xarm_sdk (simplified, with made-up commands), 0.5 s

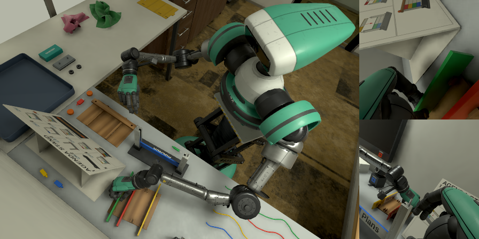R 466 -142 216, 0 54 -84, 46 75 48, 36, tips 15 22 125, 23 72 126, 6 72 125, -10 40 66, -21 39 59. L 627 140 31, 39 39 -84, -71 70 -1, 3, tips 15 -35 124, 23 -52 126, 6 -54 125, -10 -40 66, -21 -39 59. Base. Camera 613 360 990, -33 -43 -84, -91 39 16
right.set_servo_cartesian([466.5, -142.0, 215.8, 150.4, -14.2, 156.2])
right.set_gripper_position(315)
right.move_thumb(15.4, 21.5, 124.7)
right.move_index(23.2, 72.2, 125.8)
right.move_middle(6.1, 72.0, 125.3)
right.move_ring(-9.5, 40.1, 65.9)
right.move_little(-21.4, 39.0, 59.2)
left.set_servo_cartesian([626.9, 140.1, 31.5, -179.6, 33.1, -134.4])
left.set_gripper_position(24)
left.move_thumb(15.0, -35.3, 124.2)
left.move_index(23.3, -52.2, 126.2)
left.move_middle(6.2, -53.7, 124.9)
left.move_ring(-9.9, -40.1, 65.8)
left.move_little(-21.4, -39.3, 59.4)
base.move(0.0, 0.0, 0.0)

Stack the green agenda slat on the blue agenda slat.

right.set_servo_cartesian([466.2, -141.6, 216.0, 150.4, -14.2, 156.2])
right.set_gripper_position(317)
right.move_thumb(15.7, 21.4, 124.7)
right.move_index(23.2, 72.3, 125.8)
right.move_middle(6.1, 72.1, 125.3)
right.move_ring(-9.5, 40.2, 65.7)
right.move_little(-21.3, 39.0, 59.2)
left.set_servo_cartesian([626.9, 140.3, 62.9, -179.7, 33.1, -134.4])
left.set_gripper_position(0)
left.move_thumb(16.9, -54.4, 117.7)
left.move_index(21.5, -44.0, 121.8)
left.move_middle(5.4, -45.5, 121.3)
left.move_ring(-9.8, -40.1, 60.6)
left.move_little(-20.1, -39.4, 55.4)
base.move(0.1, 0.1, 0.0)
